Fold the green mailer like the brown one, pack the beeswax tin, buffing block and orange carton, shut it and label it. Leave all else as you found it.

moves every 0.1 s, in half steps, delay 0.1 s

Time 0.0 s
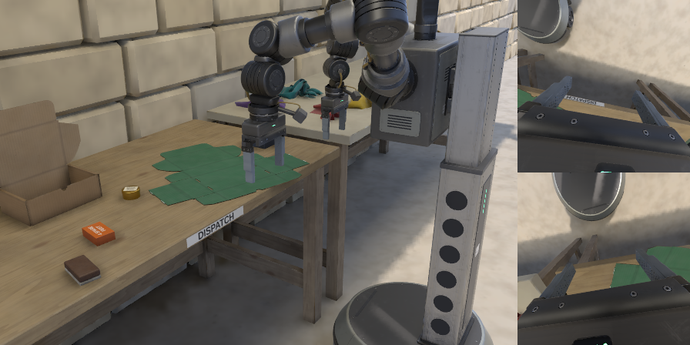C522 R561636661500600500444500417110e572536714 L502613521500600500444500417110e559524505

hold
R500496500 L500496500
R500486500e500486500 L500484500e500486500
R500470500e500470500 L502470500e500470500
R500456500e500456500 L502456500e500456500
R502444502e502448502 L502446502e502450502
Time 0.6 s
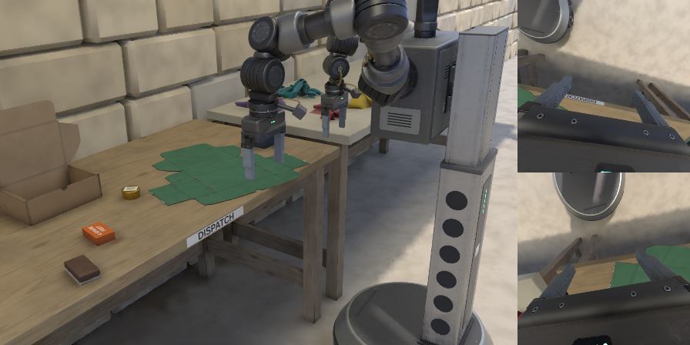C522 R561631661500600500444500417110e572531714 L502609521500600500444500417110e559519505

R502444502e502448502 L500444502e502448502
R500448500e502450500 L500448500e500450502
R500456500e500454498 L500454500e500454500
R500454500e500454500 L500454500e500454500
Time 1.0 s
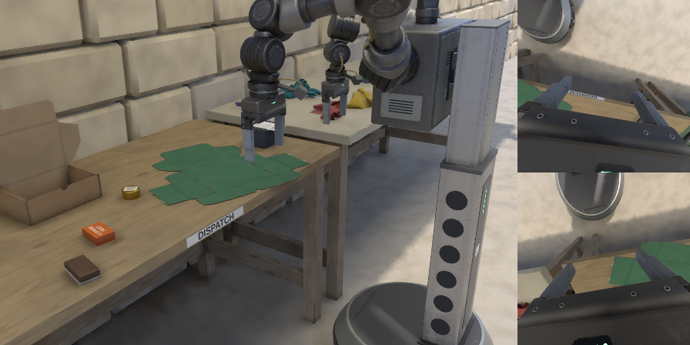C522 R561622661500600500444500417110e573523714 L502599521500600500444500417110e560511506

R500456500e500454500 L500456500e500456500
R500454500e500456500 L500454500e500456500
R500456500e500456500 L500456502e500456500
R500456500e500458500 L500456502e500456500
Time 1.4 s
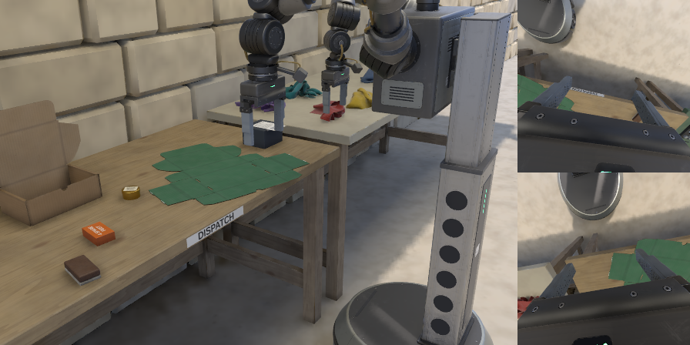C522 R561612661500600500444500417110e573513714 L502590521500600500444500417110e560502506

R500460500e498460500 L500460500e500458498
R500468500e496464499 L500466500e497462496
R500482500e496478499 L500482500e497476496
Re498492498 Le498492498
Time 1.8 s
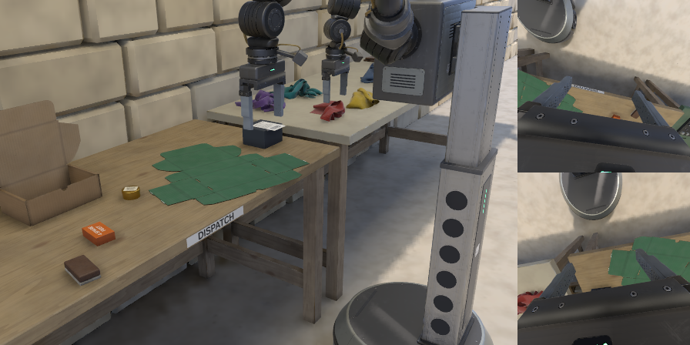C522 R561604661500600500444500417110e572505714 L502582521500600500444500417110e560494506

hold
hold
R502498502
hold
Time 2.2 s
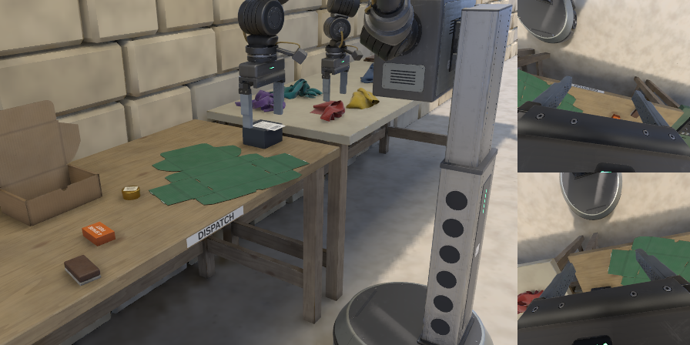C522 R561604661500600500444500417110e572504714 L502582521500600500444500417110e559493505

R503500504500504500460 L502500510505504503460
R502502512498518500460 L503514548524516520460
R505504524496534503460 L504530593544532536460e580568441
R507504535495548505460 L507540627557546552460e595598434
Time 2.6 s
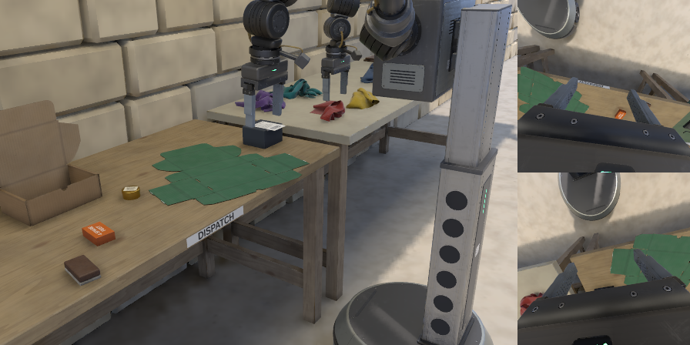C522 R561604662500600499437499422096e572504715 L502584528492599511438503422083e563495503

R510504543495558505460 L508540647561554559460
R510506551493568504460 L506540656555558565460
R506508554493572504460 L503538650546558566460e530622464
R505510554493574505460 L501536640533554563467
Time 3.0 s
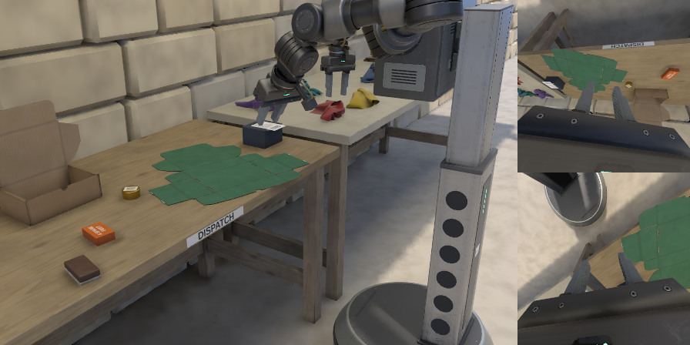C522 R563605671495600496411494455044e575507726 L504592556467578553413497451026e579518491

R506508554493572505463 L502532624521550557500
R509508555493574505500e531504553 L502532614510550553500
R509508555493574505500e532502549 L502530602501548549500
R509506555493574505500e532502547 L502530593492548544500
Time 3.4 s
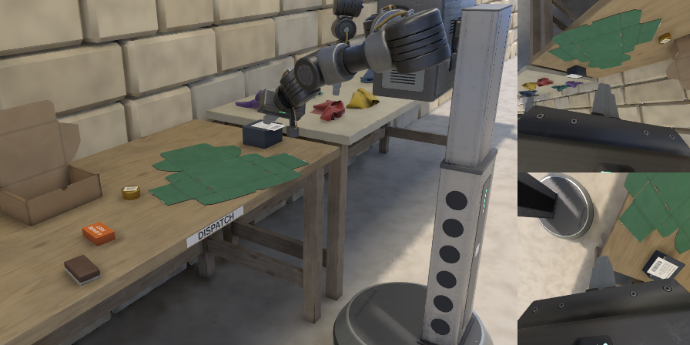C522 R565607684488599495401489512000e582509740 L504600583466555576409462486000e569540488

R509506555493574504500e531504545 L500528584485546540500
R509508555493574504500e531504543 L501528579479548537500
R509510555493574505500e530506539 L502526573474550536500
R509508555493574505500e532504537 L505522568470554534500
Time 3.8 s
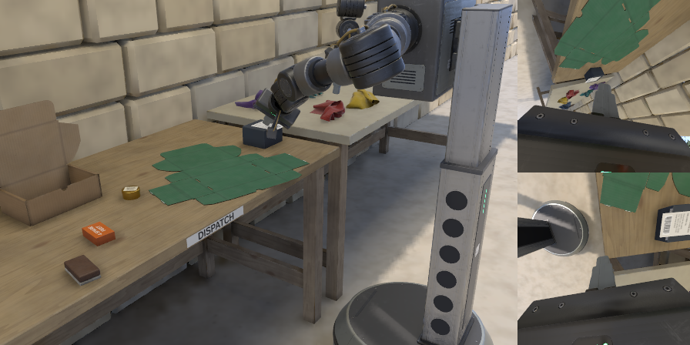C522 R566608693484599497417488554000e587510747 L504605598476556579420442517000e553543491

R509506557493574505500e533500534 L507520566468556533500
R509506557493574505500 L508518564466558533500
R511508557493572505500 L510518563463558532500
R511508557493574505500 L513514565460562534500
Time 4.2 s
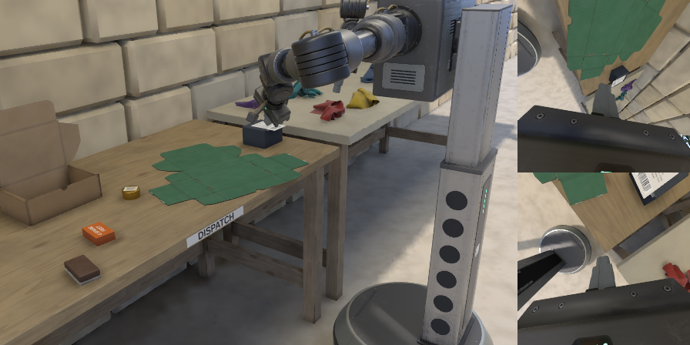C522 R568610706479598502461490592000e595511755 L506610612493572569455436562000e525546505

R511508557493574505500 L515512568456564535500
R509508557493574505500e527500521 L520512571454566537500e363480661
R511508557493574504500e529498521 L523512575453568540500e370458699
R511506555493570504500e528498519 L525508575451568542500e388438730
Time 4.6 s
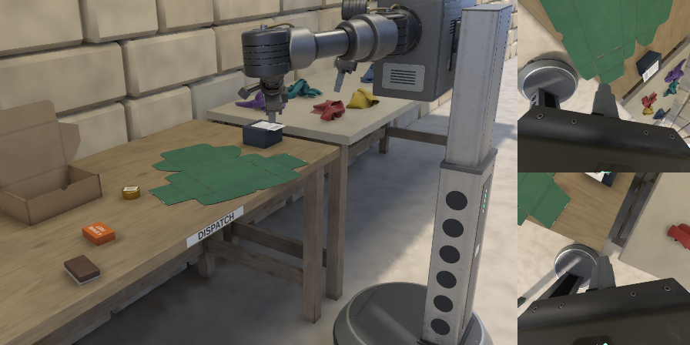C522 R570612716478597507506494600000e600511759 L508612625499587549500451587000e504545526

R512506551493564505500e526500519 L527506574450564545500e422432756
R511506545495558505500 L526504570454556544500e456430755
R509504537496546503500 L524502560460546536500e496422729
R507502523498530502500 L516500542472530526500e518430666
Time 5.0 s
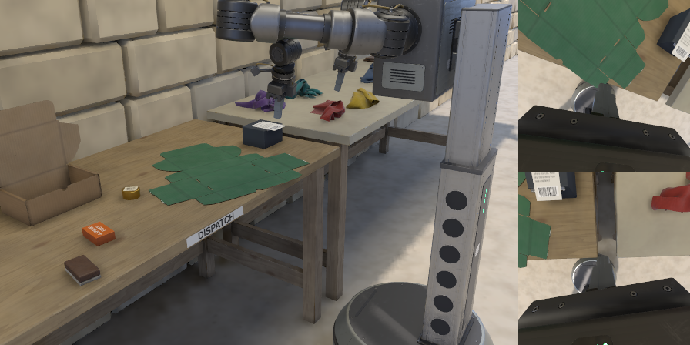C522 R572613726479597512548499588000e605511763 L513613639486597521547488587000e487533574

R502500510500514502500 L508498519486514513500
R500498500500504500500
hold
L500502498
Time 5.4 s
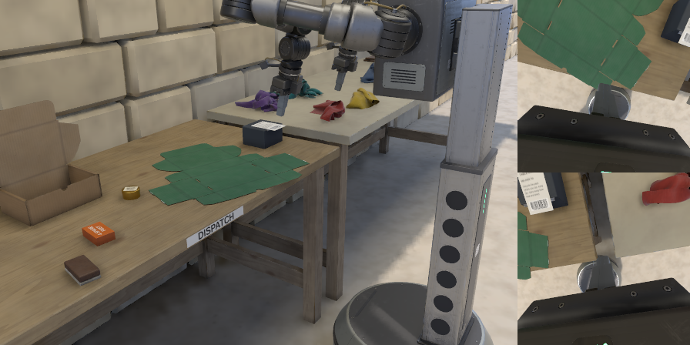C522 R573613728480597514556500583000e607512765 L515613643480597513556500583000e489523595

hold
R502502502 B500500503
B500500510
B500500519
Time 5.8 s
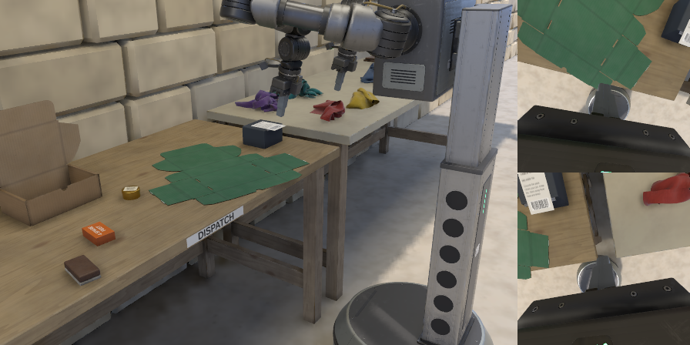C522 R572613728480597513556500583000e607512765 L515613643480597513556500583000e489524595

B500500527
R497498496 L497500496 B500500534
B500500541
B500500548
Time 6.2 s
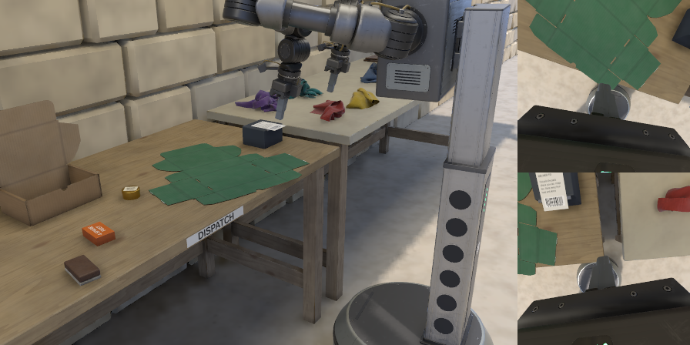C522 R563613722479597512548500588000e596512762 L514613632479597512548500588000e492524584

R500500498 L502500498 B500500553
B500500559
B500500565
B500500570
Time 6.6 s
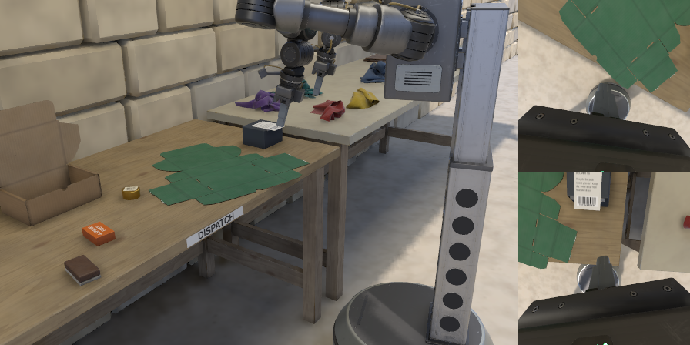C522 R548613709477597508533500594000e575512755 L514613612477597508533500594000e500524562

B500500574
R500498500 B500500577
B500500580
L502498498 B500500582
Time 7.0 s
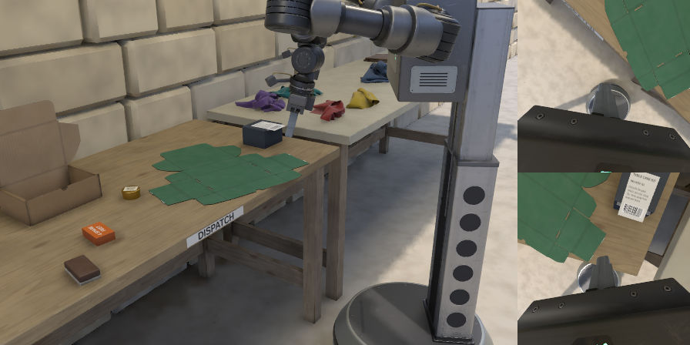C522 R531613688476597503511500599000e548512739 L520613586476597503511500599000e517524535

B500500584
B500500584
B500500584
R502500500 B500500584
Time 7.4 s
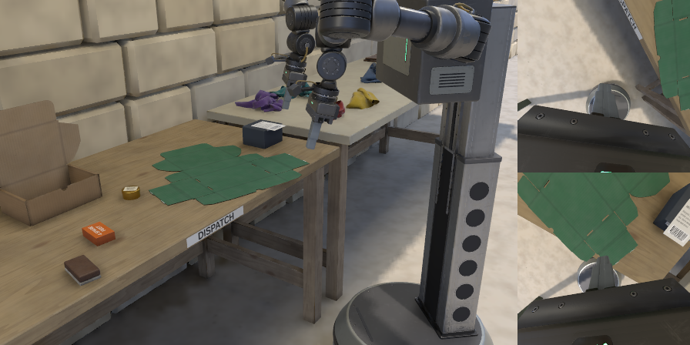C522 R518613657476597496483500598000e517512708 L536613556476597496482500598000e551524504

B500500581
B500500579
L500500500 B500500575
B500500572
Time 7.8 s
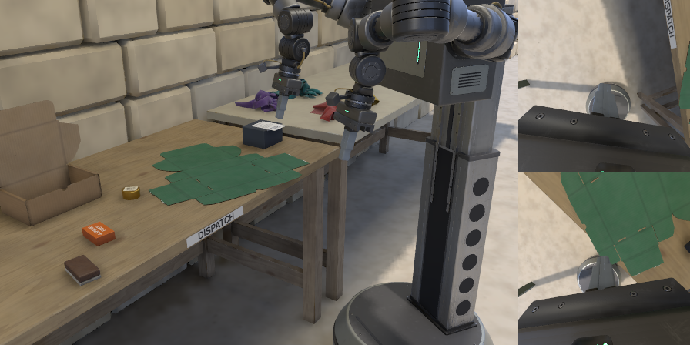C522 R514613633478597491462500593000e504512685 L552613538477597491462500593000e574524491

B500500567
R500500502 L500500502 B500500561
B500500557
B500500551
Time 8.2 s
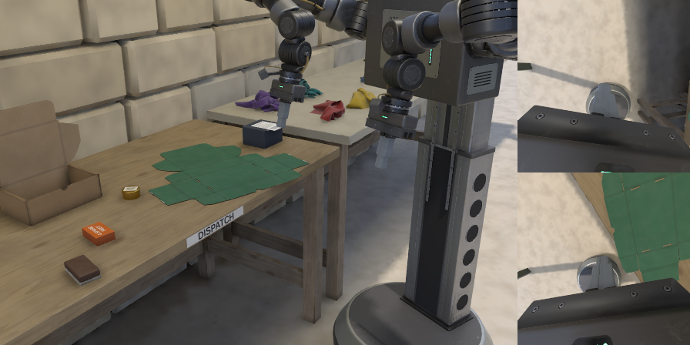C522 R514613609480597487445500583000e495512658 L571613524480597487445500583000e603524482

B500500544
B500500536
R498500502 B500500528
B500500521
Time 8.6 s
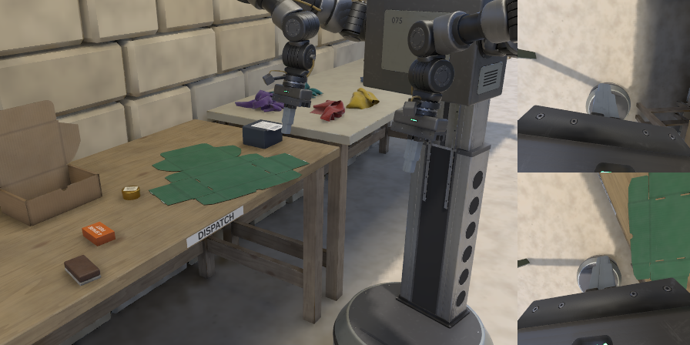C522 R517613595482597484435500576000e491512639 L584613517481597485435500576000e622524480

L496500503 B500500514
R498500502
B504500501
B511500499
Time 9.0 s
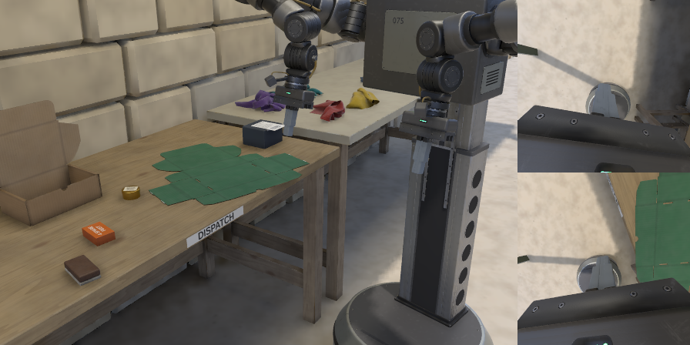C522 R518613591482597484432500574000e491512633 L588613516482597484432500574000e629524480

L498500498 B520500500
R497502496 B529500500
B538500500
B545500500
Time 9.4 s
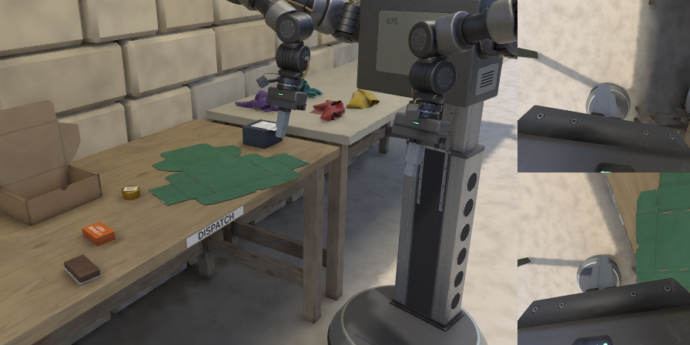C522 R511613585482597483432500574000e485512628 L581613509482597484432500574000e623524474

B551500500
B556500500
B561500499
B565500500
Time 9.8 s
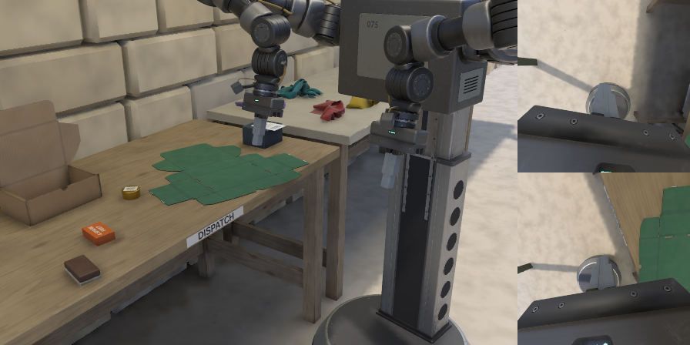C522 R494613569482597483432500574000e469512613 L563613494482597484432500574000e607524460

B568500500
B569500500
B571500500
B569500500
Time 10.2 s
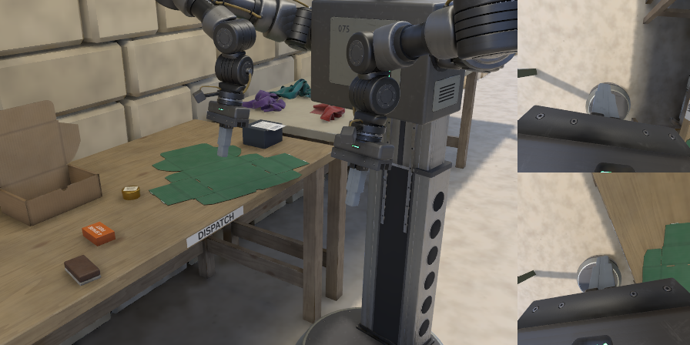C522 R472613549482597484432500574000e447512594 L541613473482597484432500574000e585524440

B569500500
B565500500
B561500500
B556500500
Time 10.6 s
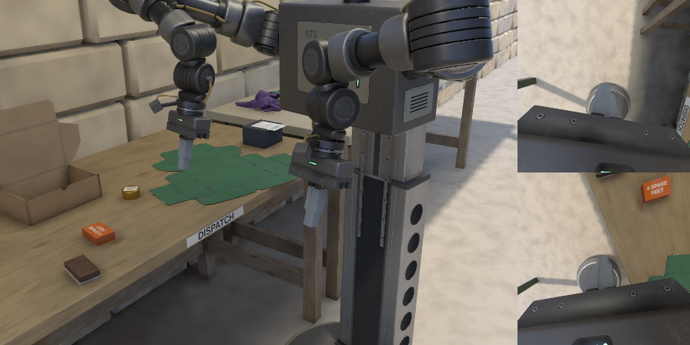C522 R450613530482597484432500574000e426512574 L520613454482597484432500574000e563524420

B550500500
B543500500
B535500500
B527500500
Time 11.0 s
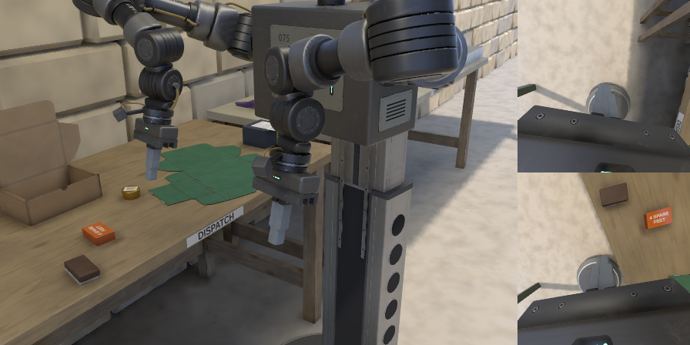C522 R435614515482597484432500574000e409512559 L504613440482597484432500574000e547524405

B519500500
B510500500
B503500498
B500500494
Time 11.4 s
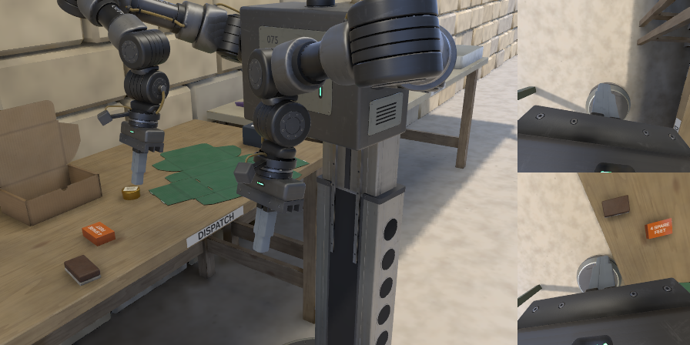C522 R430614511482597484432500574000e403512553 L499613435482597484432500574000e541524399

B500500488
B500500481
B500500474
L496500501 B500500468
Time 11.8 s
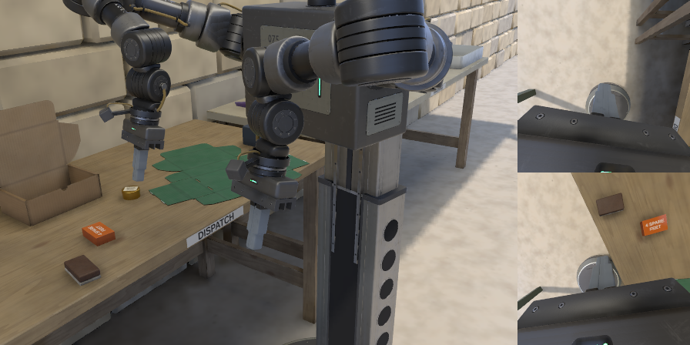C522 R429613516481597484436500576000e403512558 L495613437481597485435500576000e536524399

R498500502 B500500462
L500498502500502500500 B500500457
R501500504500502500500 L500498502 B500500451
R500500502 B500500446
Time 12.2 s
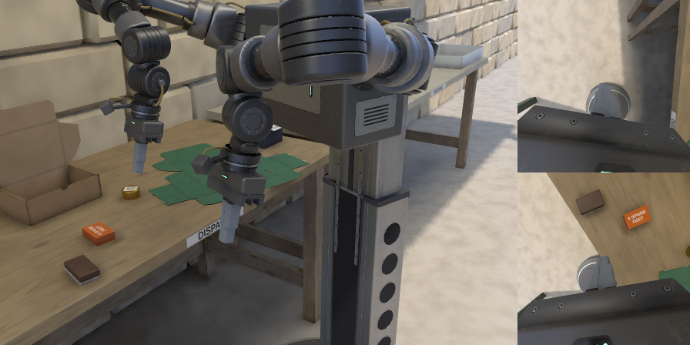C522 R426613530480597487445500584000e405512573 L482613444480597487446500584000e520524401

B500500442
B500500436
L498500502 B500500432
B500500428
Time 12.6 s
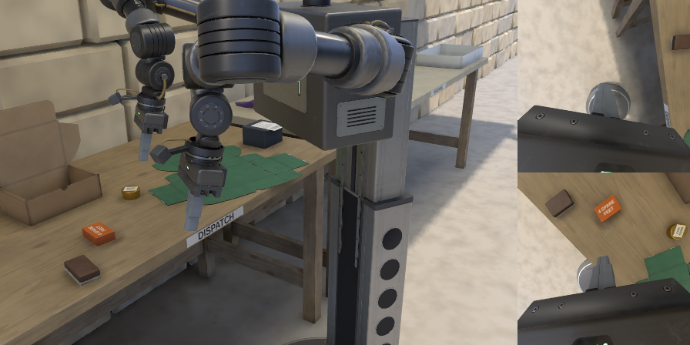C522 R425613552478597491462500593000e412512597 L465613457478597491462500592000e495524407

B500500425
R500500502 B500500422
B500500419
B500500418
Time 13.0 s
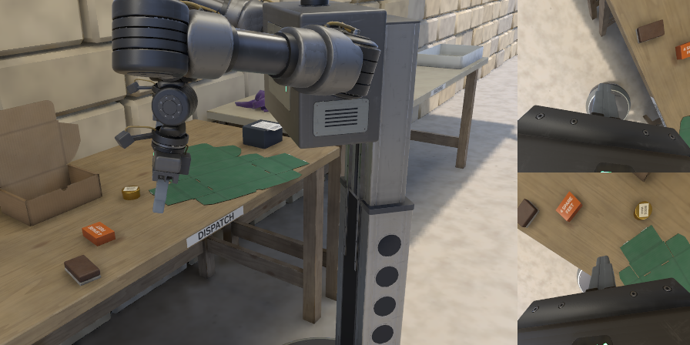C522 R430613579476597496484500599000e427512625 L446613477476597497484500599000e465524422

B500500416
B500500415
B500500415
B500500414
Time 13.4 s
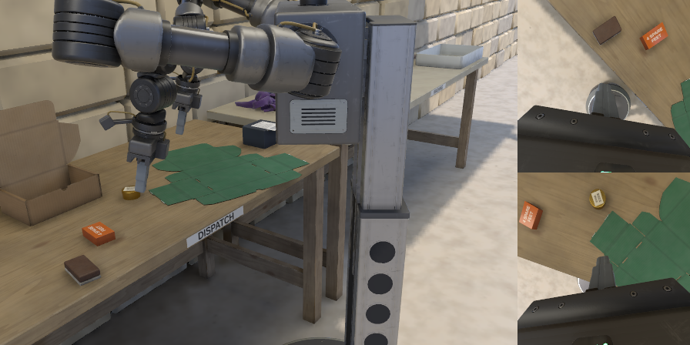C522 R442613606476597502509500600000e451512652 L433613504476597503509500600000e437524445

B500500416
B500500416
B500500416
B500500420
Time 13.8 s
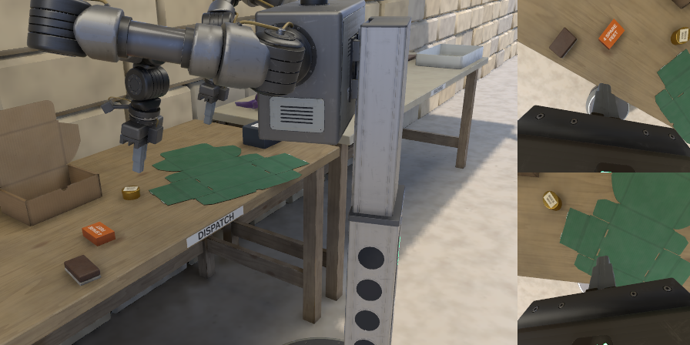C522 R461613630477597508534500594000e481512672 L426613534478597509534500594000e415524476

B500500422
B500500425
B500500428
B500500433
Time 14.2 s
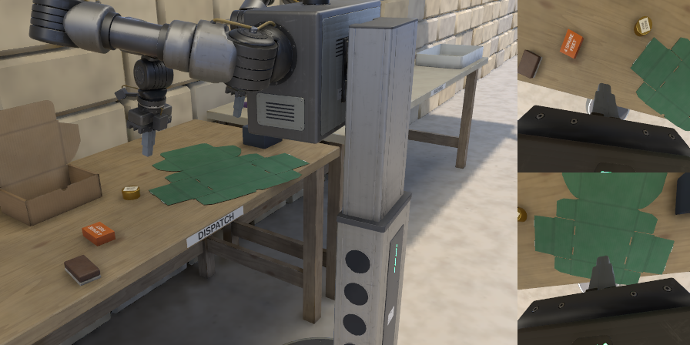C522 R483613647480597513555500583000e513512683 L426613561480597513555500583000e403524508

B500500436
R500498498 B500500441
B500500446
L500500498 B500500451
